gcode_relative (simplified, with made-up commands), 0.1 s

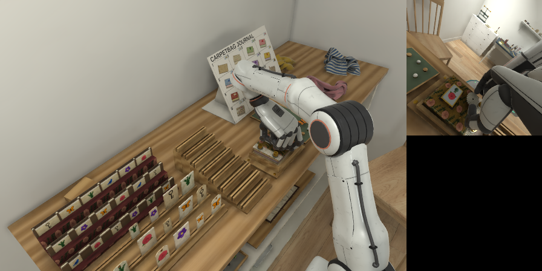R 456 -302 873, -1 0 -100, -99 -14 0, 20, tips 24 38 154, 24 94 157, 9 63 91, -14 60 81, -31 59 74. Base. Camera 92 474 1634, 52 -56 -65, -75 -66 -3

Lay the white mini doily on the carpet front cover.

G91 G1 X-0.4 Y-0.7 Z-1.3 A0.0 B0.0 C0.0 S4.2
